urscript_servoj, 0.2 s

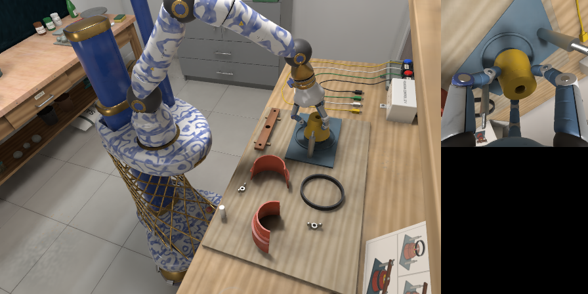R joints -33 28 6 98 -5 37 4, 495 333 945, 23 17 -96, 75 59 29, 60, tips 0 -34 146, 34 20 146, -34 20 146. Torso joints 507. Base. Camera 814 -357 1572, -54 46 -70, 73 68 -12
servoj([-0.5718, 0.4935, 0.1101, 1.7071, -0.0934, 0.6505, 0.0647])
rq_move(148)
set_thumb([0.000, -0.034, 0.146])
set_index([0.034, 0.020, 0.146])
set_middle([-0.034, 0.020, 0.146])
set_torso([0.507])
set_base([0.000, 0.000, 0.0000])

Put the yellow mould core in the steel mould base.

servoj([-0.5914, 0.5314, 0.0835, 1.6768, -0.0665, 0.6791, 0.0431])
rq_move(175)
set_thumb([0.000, -0.030, 0.145])
set_index([0.014, 0.016, 0.141])
set_middle([-0.014, 0.016, 0.141])
